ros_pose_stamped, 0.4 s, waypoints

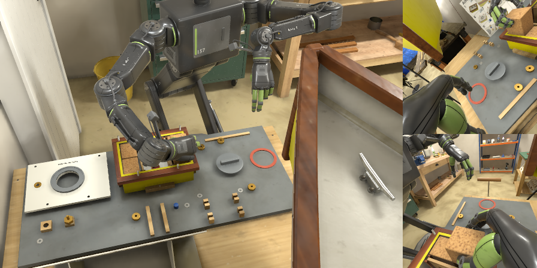R 434 -312 165, -64 18 -75, 27 96 0, 48, tips 16 14 124, 24 76 125, 6 76 125, -10 43 56, -22 42 51. L 388 14 190, 1 0 -100, -87 49 -1, 78, tips 15 0 125, 24 -93 126, 7 -93 125, -10 -40 66, -21 -39 60. Base. Camera 1244 -702 1095, -62 36 -70, 49 87 1
right_pose: {position: {x: 0.4337, y: -0.3121, z: 0.1652}, orientation: {x: -0.130, y: -0.926, z: -0.048, w: 0.352}}
right_gripper: {position: 0.0477}
right_thumb: {thumb_x: 0.0159, thumb_y: 0.0136, thumb_z: 0.1244}
right_index: {index_x: 0.0240, index_y: 0.0763, index_z: 0.1250}
right_middle: {middle_x: 0.0061, middle_y: 0.0763, middle_z: 0.1253}
right_ring: {ring_x: -0.0102, ring_y: 0.0432, ring_z: 0.0557}
right_little: {little_x: -0.0221, little_y: 0.0422, little_z: 0.0507}
left_pose: {position: {x: 0.3879, y: 0.0145, z: 0.1901}, orientation: {x: -0.505, y: 0.863, z: -0.003, w: 0.003}}
left_gripper: {position: 0.0778}
left_thumb: {thumb_x: 0.0151, thumb_y: -0.0003, thumb_z: 0.1245}
left_index: {index_x: 0.0240, index_y: -0.0929, index_z: 0.1257}
left_middle: {middle_x: 0.0067, middle_y: -0.0932, middle_z: 0.1252}
left_ring: {ring_x: -0.0096, ring_y: -0.0399, ring_z: 0.0659}
left_little: {little_x: -0.0215, little_y: -0.0389, little_z: 0.0596}
base: {forward: 0.0000, left: 0.0000, turn_left: 0.000}

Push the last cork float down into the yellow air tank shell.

right_pose: {position: {x: 0.4336, y: -0.3120, z: 0.1891}, orientation: {x: -0.130, y: -0.926, z: -0.048, w: 0.352}}
right_gripper: {position: 0.0328}
right_thumb: {thumb_x: 0.0162, thumb_y: 0.0333, thumb_z: 0.1215}
right_index: {index_x: 0.0234, index_y: 0.0674, index_z: 0.1236}
right_middle: {middle_x: 0.0064, middle_y: 0.0660, middle_z: 0.1230}
right_ring: {ring_x: -0.0103, ring_y: 0.0434, ring_z: 0.0556}
right_little: {little_x: -0.0218, little_y: 0.0422, little_z: 0.0506}
left_pose: {position: {x: 0.3879, y: 0.0144, z: 0.1902}, orientation: {x: -0.505, y: 0.863, z: -0.003, w: 0.003}}
left_gripper: {position: 0.0779}
left_index: {index_x: 0.0240, index_y: -0.0929, index_z: 0.1256}
left_middle: {middle_x: 0.0067, middle_y: -0.0929, middle_z: 0.1253}
left_ring: {ring_x: -0.0097, ring_y: -0.0398, ring_z: 0.0659}
left_little: {little_x: -0.0211, little_y: -0.0393, little_z: 0.0592}
base: {forward: -0.0002, left: 0.0000, turn_left: 0.000}
